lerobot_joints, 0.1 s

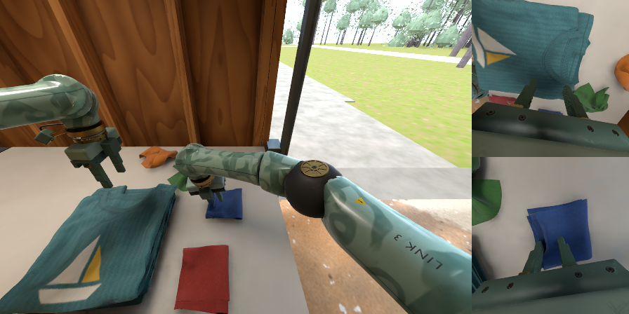R joints 96 -16 -104 47 111 -99 -85, 575 73 860, 21 -18 -96, 0 -98 18, 30. L joints 127 54 -114 93 138 -105 -21, 527 335 1010, 1 1 -100, 100 0 1, 52. Torso joints 268. Base. Head 0 36. Camera 184 0 1319, 81 0 -58, 0 -100 0
{"right_j1.pos": 96.4, "right_j2.pos": -16.2, "right_j3.pos": -103.9, "right_j4.pos": 46.6, "right_j5.pos": 110.6, "right_j6.pos": -98.7, "right_j7.pos": -85.4, "right_grip.pos": 27, "left_j1.pos": 127.2, "left_j2.pos": 54.0, "left_j3.pos": -114.5, "left_j4.pos": 93.3, "left_j5.pos": 137.7, "left_j6.pos": -104.8, "left_j7.pos": -21.4, "left_grip.pos": 47, "t1.pos": 267.5, "forward.pos": 0.0, "left.pos": 0.0, "turn_left.pos": 0.0, "pan.pos": 0.0, "tilt.pos": 35.5}

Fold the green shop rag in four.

{"right_j1.pos": 95.9, "right_j2.pos": -15.7, "right_j3.pos": -101.8, "right_j4.pos": 46.7, "right_j5.pos": 109.6, "right_j6.pos": -95.2, "right_j7.pos": -86.8, "right_grip.pos": 27, "left_j1.pos": 127.2, "left_j2.pos": 54.0, "left_j3.pos": -114.5, "left_j4.pos": 93.3, "left_j5.pos": 137.7, "left_j6.pos": -104.8, "left_j7.pos": -21.4, "left_grip.pos": 47, "t1.pos": 267.5, "forward.pos": 0.0, "left.pos": 0.0, "turn_left.pos": 0.0, "pan.pos": 0.0, "tilt.pos": 35.5}
